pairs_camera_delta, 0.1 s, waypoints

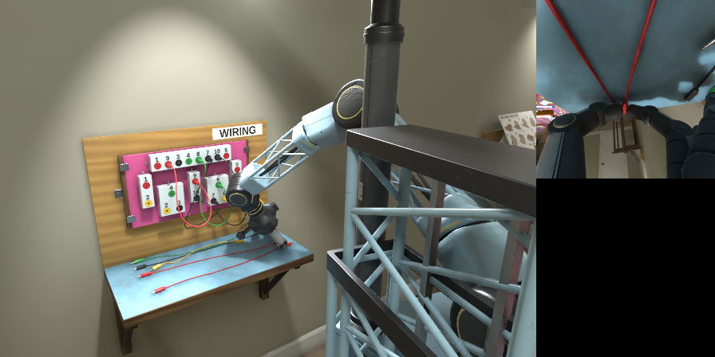R 39 221 1278, 45 67 59, -44 -40 80, 4, tips 0 -16 159, 30 125 157, 0 11 162, -30 125 157. Base. Camera 1342, -1 -96 -29

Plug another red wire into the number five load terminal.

position x=+10 y=-9 z=-26 rotation rx=-0.2 ry=-0.4 rz=-0.1 grip=-4 thumb thumb_x=+0 thumb_y=+15 thumb_z=-10 index index_x=+0 index_y=-7 index_z=+6 middle middle_x=+0 middle_y=-24 middle_z=-17 ring ring_x=+0 ring_y=-7 ring_z=+6
